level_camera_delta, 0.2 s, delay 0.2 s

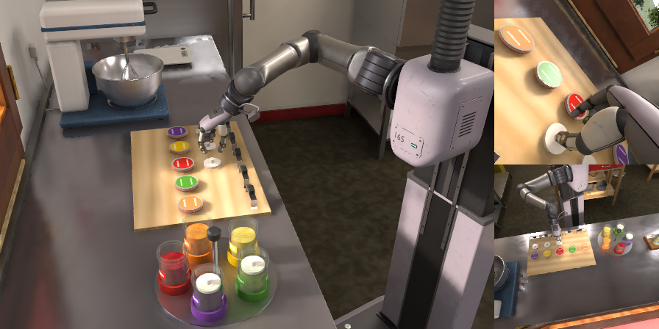R -91 718 1177, 0 100 -1, -98 0 -20, 15, tips 13 20 105, 13 59 105, 5 37 62, -8 34 55. Base. Camera 1658, 0 55 84, 100 0 0

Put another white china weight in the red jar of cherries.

R496504519500500500501t500500500i500500500m500500500r500500500 B500500500
